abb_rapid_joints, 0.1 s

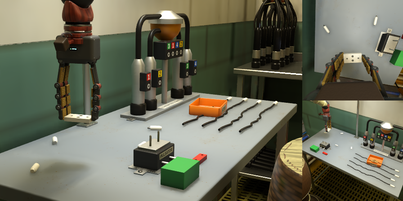R joints -5 21 24 84 0 50 79, 651 60 1007, 1 0 -100, -96 -28 -1, 63. Torso joints 251. Base. Camera -12 839 1259, 50 -84 -22, -86 -51 1
MoveAbsJ [-5.4,21.5,23.6,84.2,0.1,50.1,78.9], vmax, fine, tool0;
g_MoveTo 62.7;
Set_torso [250.5];
Set_base [0.0,0.0,0.0];

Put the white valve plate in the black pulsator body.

MoveAbsJ [-4.8,19.1,24.5,86.9,-0.3,49.4,69.5], vmax, fine, tool0;
g_MoveTo 53.1;
Set_base [0.1,-0.2,0.0];
